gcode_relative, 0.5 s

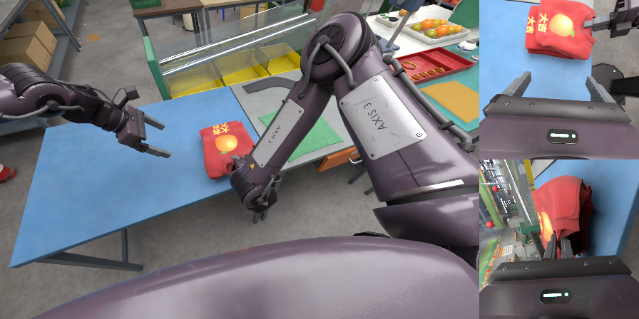R 475 -78 87, 89 15 -43, -43 -7 -90, 8. L 531 137 190, 9 -57 -82, -99 -15 0, 110. Base. Camera 126 -14 622, 54 -12 -83, -22 -98 0

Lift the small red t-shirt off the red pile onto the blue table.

T1 G91 G1 X15.1 Y1.9 Z28.0 A-0.9 B5.6 C-0.5 S7.3
